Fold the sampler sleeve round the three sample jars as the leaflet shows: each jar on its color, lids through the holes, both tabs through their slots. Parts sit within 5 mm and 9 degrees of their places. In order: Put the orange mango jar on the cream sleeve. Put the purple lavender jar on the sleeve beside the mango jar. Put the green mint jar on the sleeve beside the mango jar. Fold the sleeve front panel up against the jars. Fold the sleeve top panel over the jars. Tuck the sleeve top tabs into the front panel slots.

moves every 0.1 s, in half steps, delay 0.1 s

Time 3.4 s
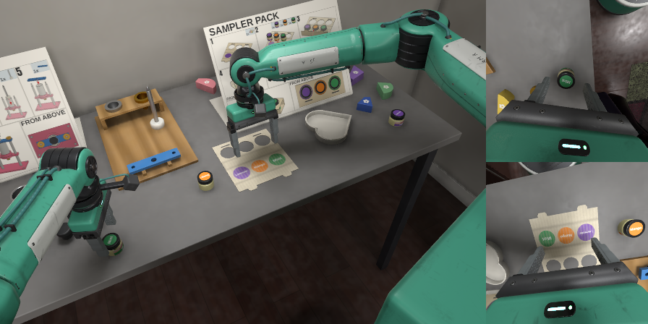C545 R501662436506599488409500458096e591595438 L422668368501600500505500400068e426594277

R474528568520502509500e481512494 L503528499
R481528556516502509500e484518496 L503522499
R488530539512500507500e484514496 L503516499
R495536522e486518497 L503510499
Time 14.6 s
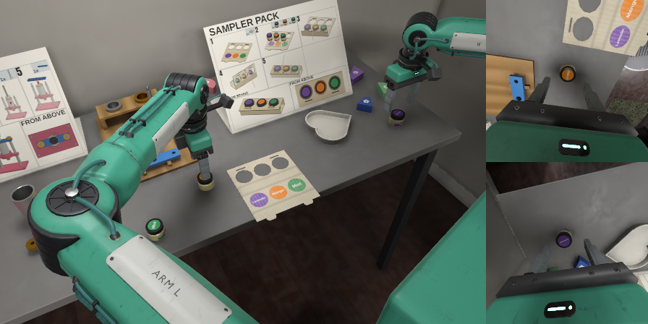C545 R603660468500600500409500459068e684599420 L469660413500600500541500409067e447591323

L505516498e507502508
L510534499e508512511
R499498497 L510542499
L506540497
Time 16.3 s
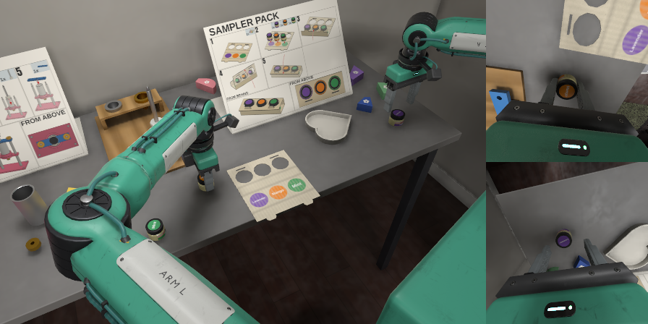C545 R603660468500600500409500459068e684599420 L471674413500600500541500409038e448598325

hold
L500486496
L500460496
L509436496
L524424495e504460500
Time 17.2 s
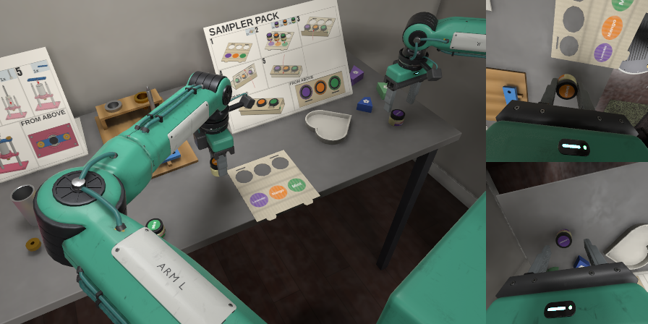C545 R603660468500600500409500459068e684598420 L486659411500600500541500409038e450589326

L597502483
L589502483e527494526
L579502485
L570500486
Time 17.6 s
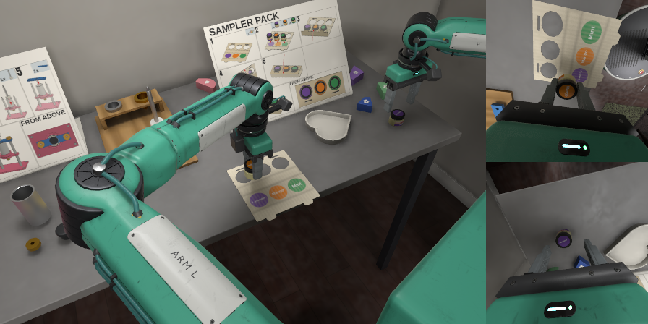C545 R603660468500600500409500459068e684599420 L505660408500600500541500409038e455588332

L557500488
L544500490
L532500492
hold
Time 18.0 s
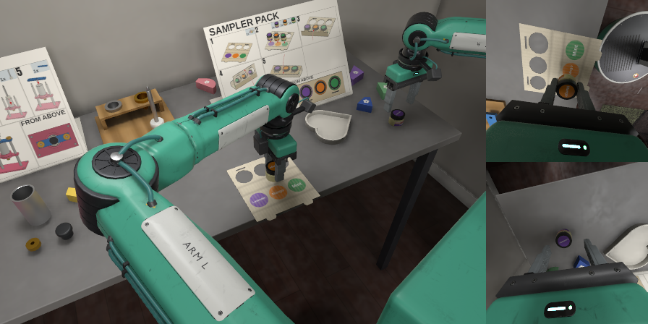C545 R603660468500600500409500459068e683598420 L515661407500600500541500409038e458588335

hold
hold
hold
R506518501 L501510494
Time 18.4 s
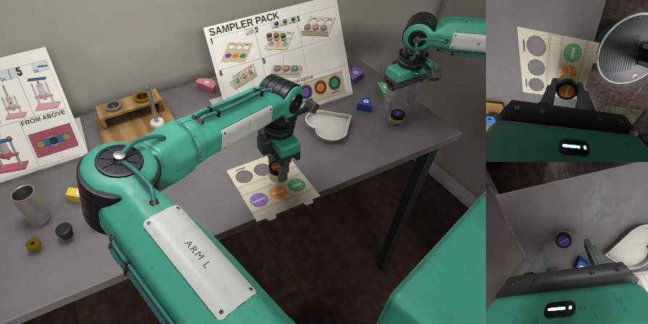C545 R603660468500600500409500459068e684598420 L515661407500600500541500409038e458588335

R511540504 L503524490
R510548503 L503534490
R504542500 L501534494
R502532497 L500532496e503514504
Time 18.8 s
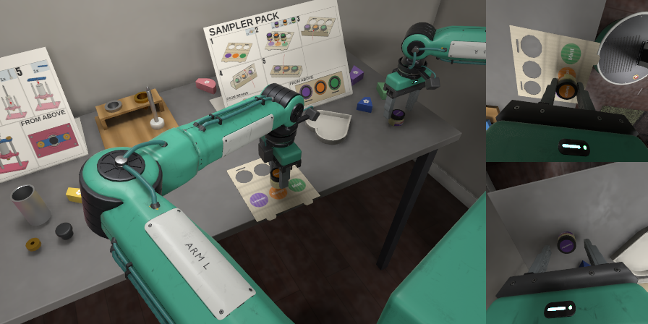C545 R605669469500600499409500459068e683600420 L516667405500600499541500409038e458591335

R499522497 L499528497
R499512497 L501522498
L501518498
L499512497
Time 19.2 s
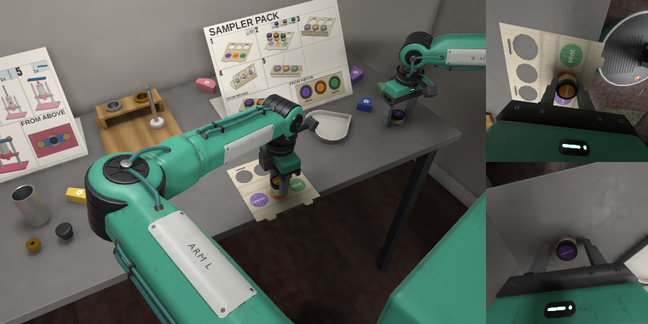C545 R605673469500600500409500459068e683600420 L516673405500600499541499409038e458594336

L499508497
hold
L501502498
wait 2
R501498498500500500460 L501502498500500500520
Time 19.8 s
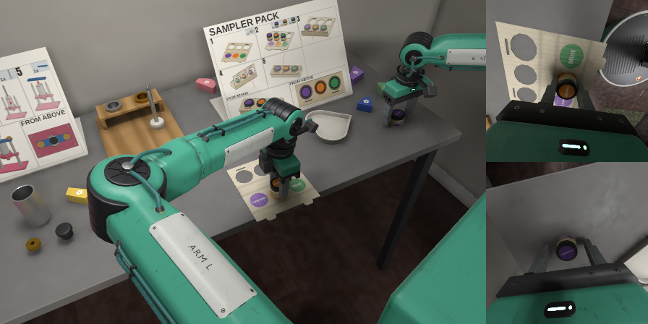C545 R605673469500600500409500459068e683600420 L516674405500600500541500409038e458594336

R501496498500500500460
R499496497500500500460
R499496497500500500461
hold
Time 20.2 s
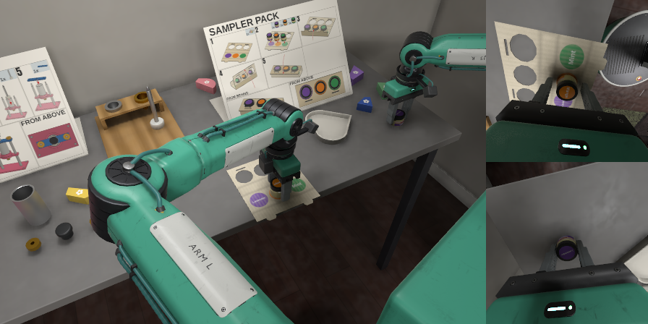C545 R605673469500600499409500459038e683600420 L516674406500600499541499409058e459595336

hold
R499482497 L499482497
R499454497 L499454497
R490432492 L487434490
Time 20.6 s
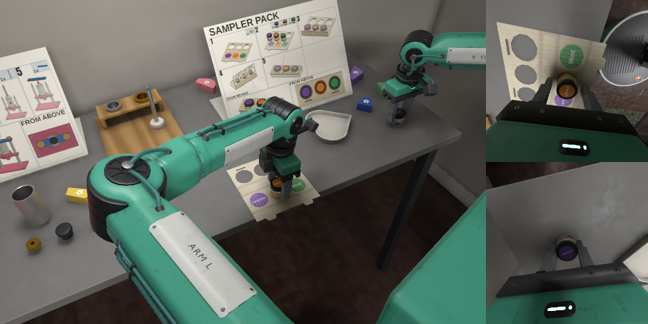C545 R605670469500600499409500459038e683600420 L516672405500600499541499409058e458594336

R474424481500502500500 L462428481e474460469
R451440466501508498500e476482519 L433444472e459466454
R431470452501518498500e464482528 L410472464e448484441
R415492443500524500500e454484534 L399494460500500500500e443498434
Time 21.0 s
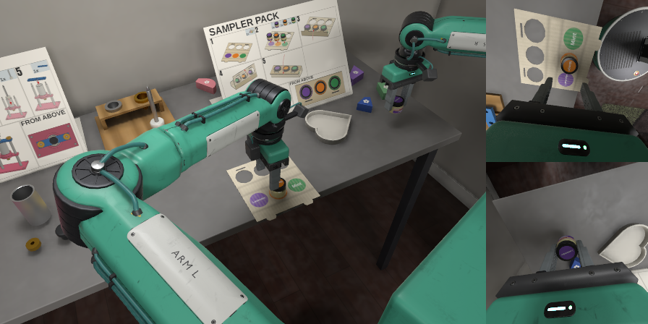C545 R596657463500600500406500465038e680597423 L504659400500600500541500409058e450586326

R409502438499524502500 L395500458e445502430
R407502437499522502500 L395498458e451500432
R409502438500520500500 L397498459
R407500437500520500500 L397496459
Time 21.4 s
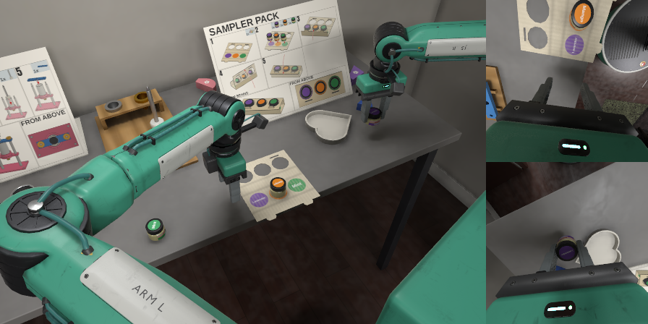C545 R576658450500600500402500482038e667594430 L482659392500600500540500409058e439586311

R405500436500522500500 L395498458
R408500435499522502500e412486535 L400498458e470504435
R407500437499522502500e407484531 L405498461e474502440
R407500437501522503500e402488528 L412496465e479504447
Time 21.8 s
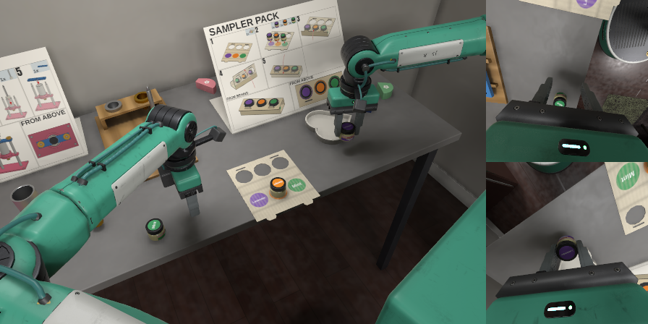C545 R557658437500600500400500498038e649592438 L461659384500600500540500409058e432587296

R407502437500522500500e395494524 L422498468e483506456
R407502437500520500500e394494519 L437500474e489502466
R407502437500520500500e392494513 L453498478
R409500438501522503500 L469496485
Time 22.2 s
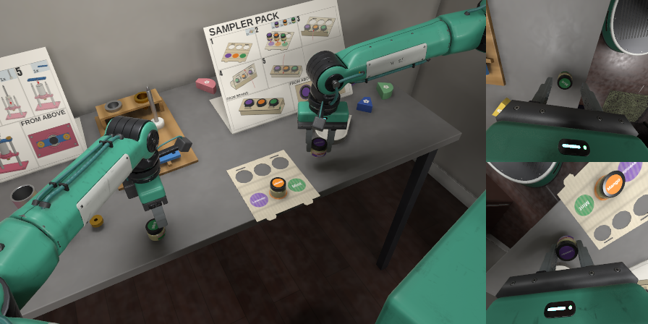C545 R537659423501600500401501513038e627590442 L446659378500600500541500409058e429587288

R407500437501522503500
R409502438499520502500 L497498498
R413502442500520500500
R422500447500518500500e408496485
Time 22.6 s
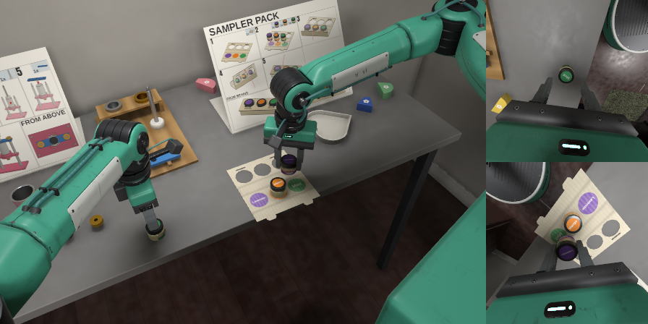C545 R517660411501600500404501528038e604590441 L444659377500600500541500409058e429588287

R432500453500516500500
R445498463501514503500
R457500469501510503500
R472500480499506502500
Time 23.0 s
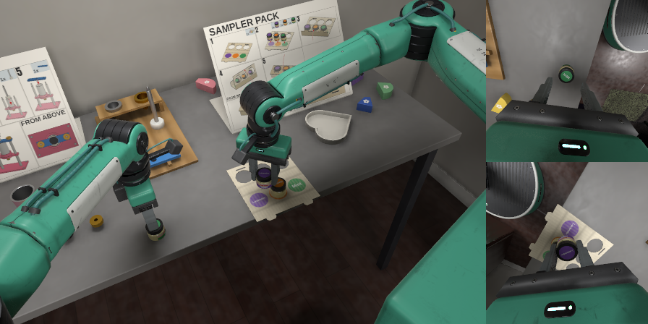C545 R505660402500600500408500538038e590590437 L444659377500600500541500409058e429587287

R487498490 L503498499
hold
hold
hold
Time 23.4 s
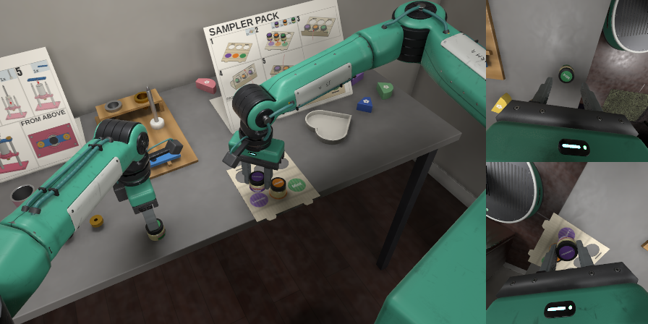C545 R503660401500600499408500539038e588590437 L444659377500600500541500409058e429587287

hold
L503498499
R504500500 L504498500
hold
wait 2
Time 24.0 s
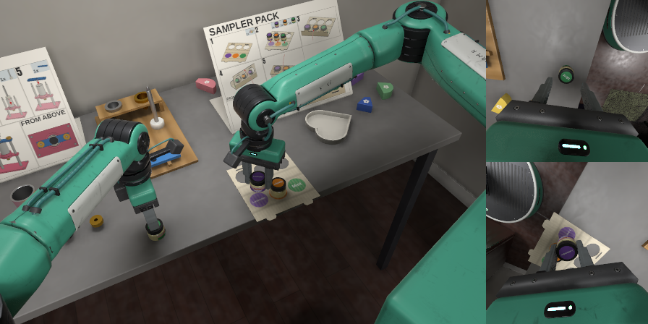C545 R503660401500600500408500539038e588590437 L445659377500600500541500409058e429587287

R503514499 L501518498500500500510
R503530499 L500536500
R501538498 L502546501
R501534498 L502544501
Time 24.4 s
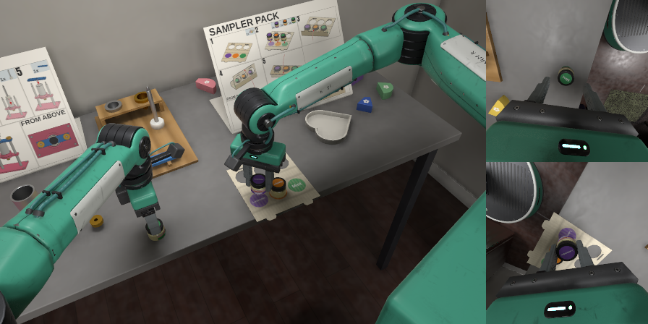C545 R503664401500600500408500539038e588592437 L445663377500600500541500409068e429590287

R503530499 L503538499
R503524499 L501530498
R502518497 L503522499
R502512497 L503518499
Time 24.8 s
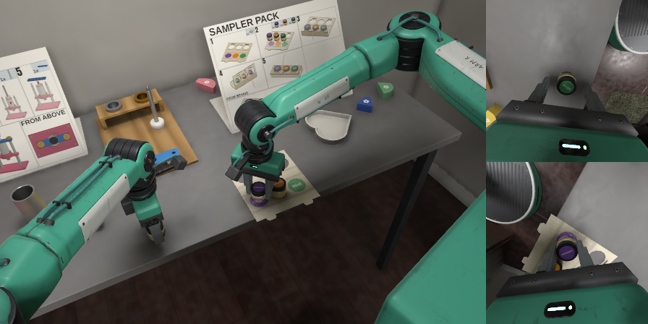C545 R503671401500600500408500539038e587596437 L445672378500600500541500409068e429595289

L503510499
R502500501
hold
hold
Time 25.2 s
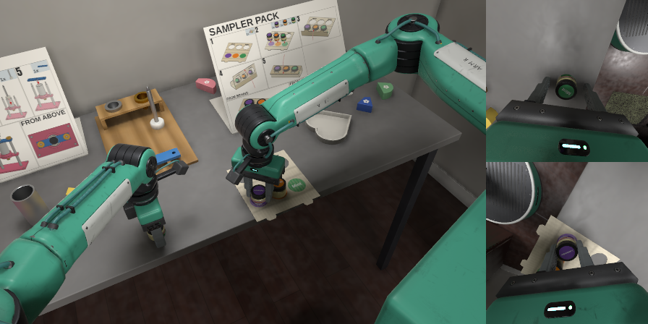C545 R503672401500600500408500539038e587597437 L445674378500600500541500409068e429595289

R503500499500500500520 L500498500500500500460
L500498500500500500460
R501498498 L503498499500500500460
L503496499502500501490
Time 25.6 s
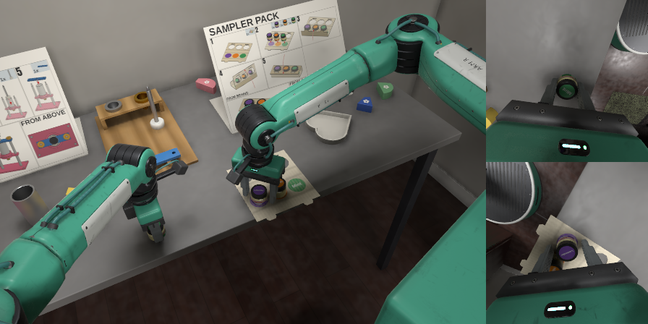C545 R503673401500600500408500539058e587597437 L445674378500600500541500409038e429595289

R501492498 L501492498502500501490
R503468499 L501468498500500500490
R506440501 L507440499e503468499
R523430508503498499500e525456505 L526426507
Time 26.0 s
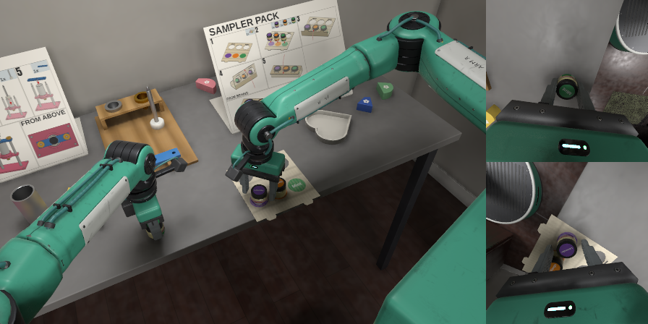C545 R503668401500600500408500539058e587596437 L445670378500600500541500409038e429594288

R544436515503492499500 L550430517
R569460525504482500500 L578458528
R587484533506472501500 L599488537
R603494537507470499500 L609502542
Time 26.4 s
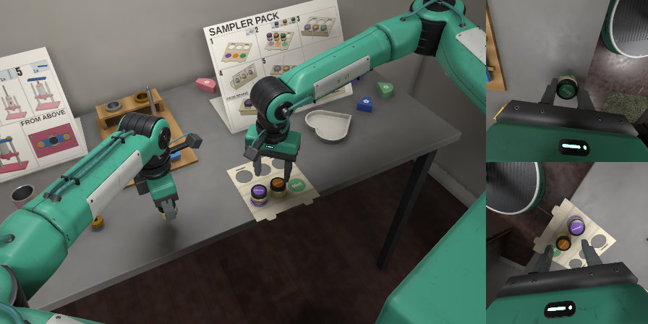C545 R516657406499600503404498528058e602588440 L459659383500600500541500409038e432587296

R609496538508470498500 L609504542e533498576
R609496538510470499500 L607504539e538496576
R608496537509468500500 L608502537e542498576
R606496536507470499500 L608502537
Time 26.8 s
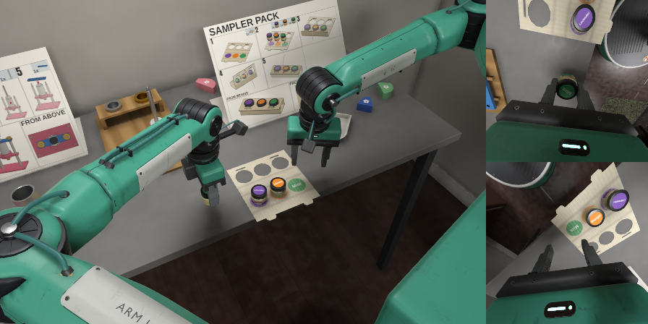C545 R539657415498600509400497505058e626587441 L482660392500600500541500409038e439586312

R608496537507470499500 L607504539
R607494539507470499500e627508473 L604504540
R605494538508470498500 L605502538
R602494534508472498500 L601502536
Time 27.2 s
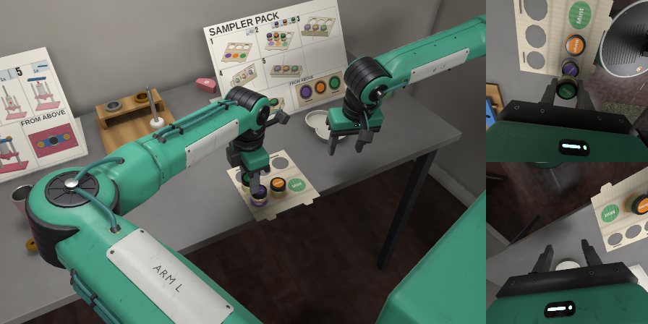C545 R562656424495599514402498483058e654590436 L504661401500600499541500409038e451588328

R596496533509474500500 L593504534e562506562
R585496529507476499500 L584502531e559502554
R571496524505478498500 L573500525
R557496518505482498500 L557500518
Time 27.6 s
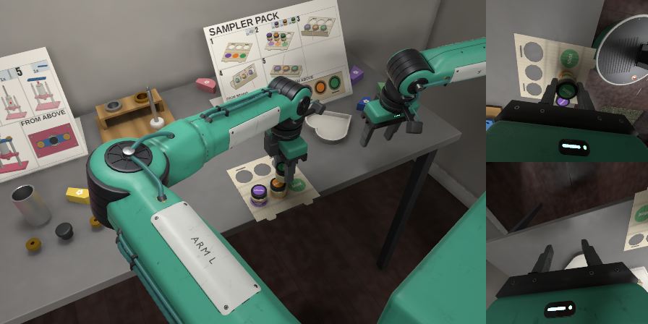C545 R579656430492598517406499467058e673594427 L521662408500600500541500409038e460588337

R542496514505488498500 L541500513
R524496506 L524500506
hold
R499498497500500500500
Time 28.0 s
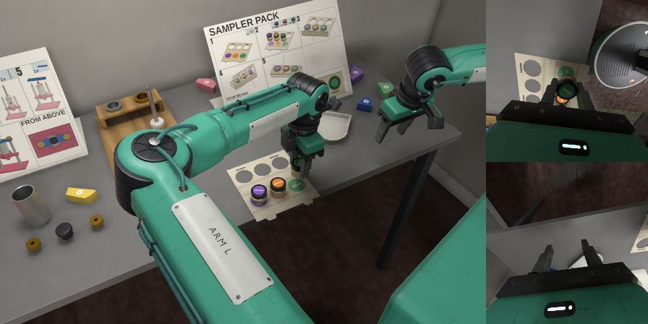C545 R586656433492598519408500460058e684597420 L528663410500600500541500409038e467589342

hold
L499496497500498500500
hold
L501498498
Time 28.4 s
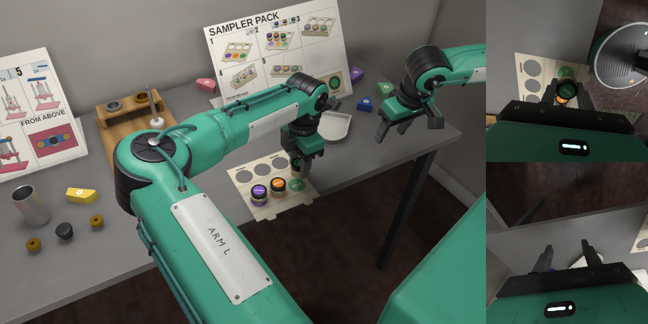C545 R586656433491598519409500460058e684597420 L528662410500600500541500409038e467589342

hold
hold
R499496497 L497498496
R497496496
hold
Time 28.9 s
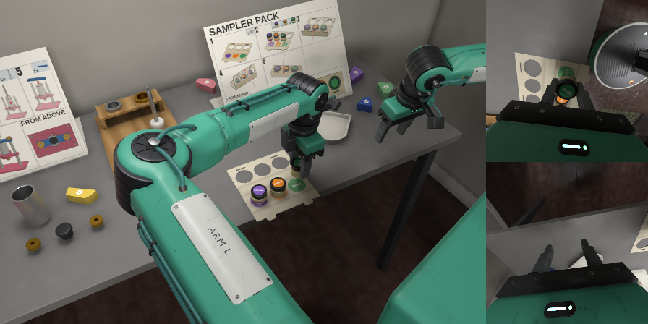C545 R586656432491598519408500460058e683597420 L528663410500600500541500409038e467589342

hold
hold
L499514497
L498530499
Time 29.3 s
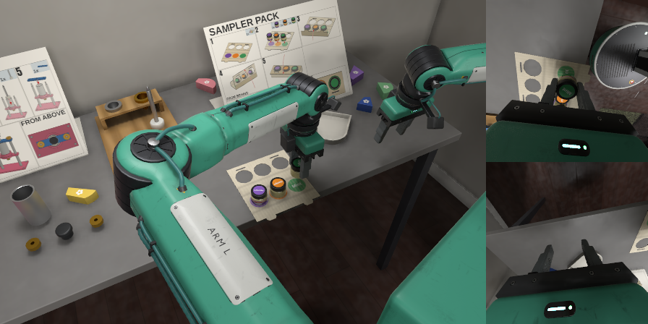C545 R586656432491598519409500460058e683597420 L528663410500600500541500409038e467589342

L498536499
L498534499
L499530497
L499524497e506512506
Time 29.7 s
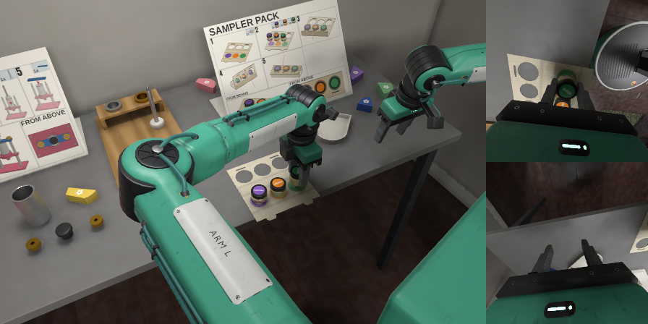C545 R586656432492598519408500460058e683597420 L528671411500600500541500409038e467595343

L499516497e502506501
L498510499e502506501
L499506497
hold
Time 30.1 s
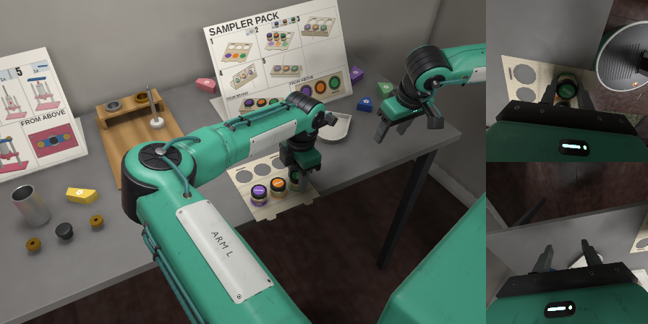C545 R586656432491598519408500460058e683597420 L528674411500600500541500409038e468595343

hold
R498498499500500500539 L499502497500500500520
hold
hold
L501496498
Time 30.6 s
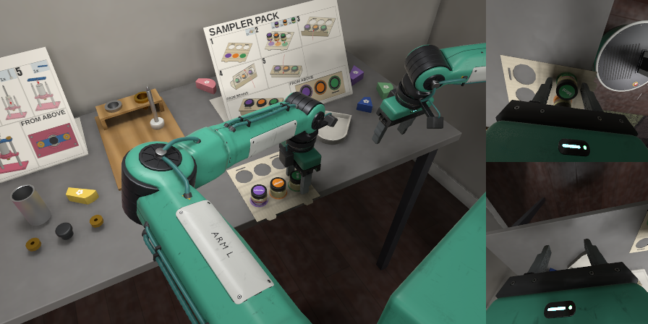C545 R586656433491598519409500460089e683597420 L528675411500600500541500409058e468596343

hold
hold
R488500489502500501500 L499484497
R469506474503500502500 L499460497
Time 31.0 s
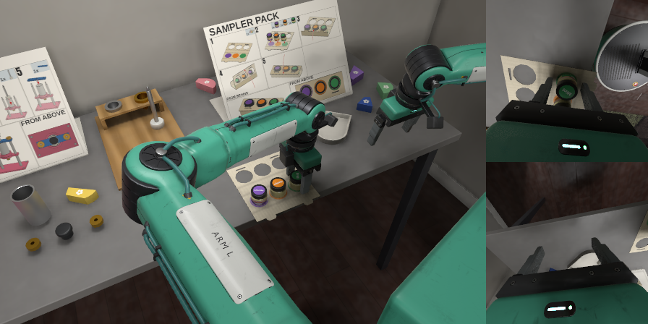C545 R586656433491598519409500460097e683597420 L528674411500600500541500409058e468595343

R448510457506500501500e440480542 L492440493501500498500
R432516446508500502500 L481432489503500495500
R421516440509500505500 L474444485507500488500
R417518435509500505500 L474470485511500476500
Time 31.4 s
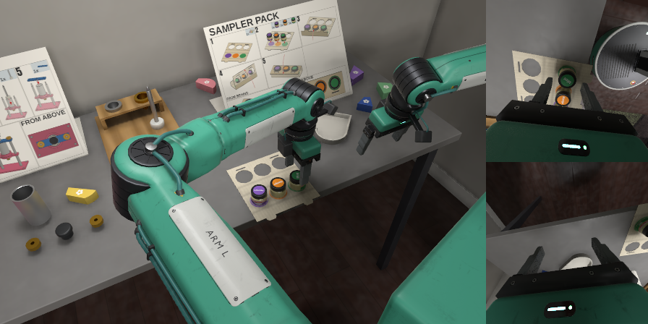C545 R576658425490597523408500460097e672594428 L526664410501600501541500409058e465590341

R419518436507500504500e377488553 L472490484512502470500
R419520436507498504500e363490545 L464498482514500467500e433536435
R418518438509498505500 L459500479516500468500
R419518436509500505500 L458500477516500468500
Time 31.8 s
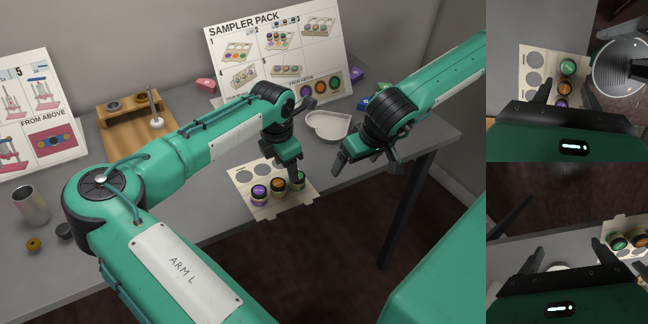C545 R558663412488595529408500460097e645591439 L520660407521597509541500409058e451594329

R422518438509500505500 L460498478513500468500
R425516442507500504500 L461498480512500470500
R432514449507500504500e379510495 L464498482513500473500
R442512456507500504500e397510488 L469498485511500476500
